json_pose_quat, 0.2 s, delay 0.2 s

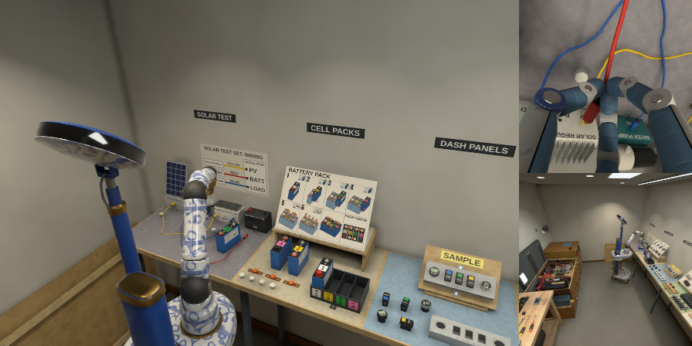R 514 298 138, 0 23 -97, 8 97 23, 0, tips 0 -9 147, 9 5 148, -2 5 146. Base. Camera -686 -726 1114, 78 45 -44, 48 -88 -6
{"arm": {"position": [0.514, 0.298, 0.138], "rotation": [0.004, -0.041, -0.992, -0.118], "gripper": 0.000, "thumb": [0.000, -0.009, 0.147], "index": [0.009, 0.005, 0.148], "middle": [-0.002, 0.005, 0.146]}, "base": [0.000, 0.000, 0.000]}

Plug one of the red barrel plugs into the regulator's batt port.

{"arm": {"position": [0.575, 0.293, 0.072], "rotation": [-0.002, -0.041, -0.992, -0.120], "thumb": [0.000, 0.003, 0.141], "index": [-0.007, -0.004, 0.138], "middle": [0.007, -0.004, 0.139]}}
